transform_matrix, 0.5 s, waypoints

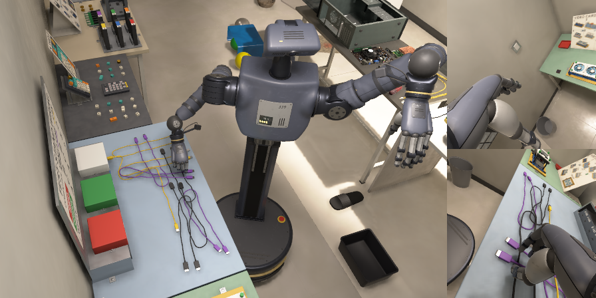R 75 -355 37, -2 7 -100, 95 31 0, 15, tips 15 25 124, 15 68 126, 7 43 74, -10 41 66, -21 39 60. L 451 302 703, 0 0 -100, -100 0 0, 96, tips 15 12 123, 21 -106 124, 4 -106 125, -13 -107 122, -28 -104 102. Base. Camera 1191 -116 1423, -67 -4 -74, -11 99 5
right matrix: -0.308 0.951 -0.019 0.075 0.949 0.308 0.069 -0.355 0.072 0.003 -0.997 0.037; gripper: 0.015; thumb: 0.015 0.025 0.124; index: 0.015 0.068 0.126; middle: 0.007 0.043 0.074; ring: -0.010 0.041 0.066; little: -0.021 0.039 0.060
left matrix: 0.000 -1.000 0.000 0.451 -1.000 0.000 0.000 0.302 0.000 0.000 -1.000 0.703; gripper: 0.096; thumb: 0.015 0.012 0.123; index: 0.021 -0.106 0.124; middle: 0.004 -0.106 0.125; ring: -0.013 -0.107 0.122; little: -0.028 -0.104 0.102
base: 0.000 0.000 0.000

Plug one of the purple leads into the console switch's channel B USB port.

right matrix: -0.313 0.950 -0.020 0.073 0.947 0.314 0.069 -0.344 0.071 0.003 -0.997 0.018
left matrix: 0.000 -1.000 0.000 0.451 -1.000 0.000 0.000 0.302 0.000 0.000 -1.000 0.704
